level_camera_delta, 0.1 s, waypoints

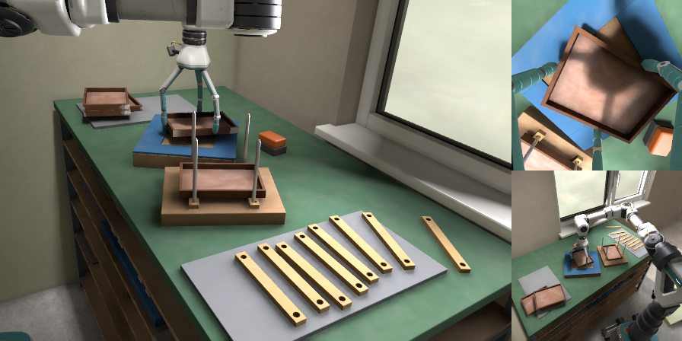R -139 406 1104, -1 100 0, 92 1 39, 143, tips 0 -72 200, 70 41 200, -70 42 199. Base. Camera 1290, 4 44 90, 100 -8 0

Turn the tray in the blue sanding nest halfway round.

R500500497501475500485t500507501i475493503m526493502 B500500500
